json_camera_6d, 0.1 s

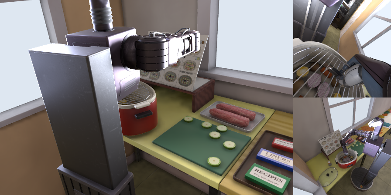R -100 -75 1136, 8 90 43, -89 25 -37, 1, tips 13 30 104, 13 49 105, 6 38 53, -9 35 47, -18 35 43. Base. Camera 628, -8 -90 -43
{"arm": {"position": [-0.100, -0.075, 1.136], "rotation": [0.445, 0.351, -0.824, -0.892, 0.252, -0.374], "gripper": 0.001, "thumb": [0.013, 0.030, 0.104], "index": [0.013, 0.049, 0.105], "middle": [0.006, 0.038, 0.053], "ring": [-0.009, 0.035, 0.047], "little": [-0.018, 0.035, 0.043]}, "base": [0.000, 0.000, 0.000]}

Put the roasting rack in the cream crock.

{"arm": {"position": [-0.099, -0.045, 1.150], "rotation": [0.445, 0.351, -0.824, -0.892, 0.253, -0.374], "gripper": 0.000, "thumb": [0.016, 0.051, 0.096], "index": [0.017, 0.030, 0.096], "middle": [0.006, 0.037, 0.053], "ring": [-0.009, 0.035, 0.047], "little": [-0.018, 0.035, 0.043]}, "base": [0.000, 0.000, 0.000]}
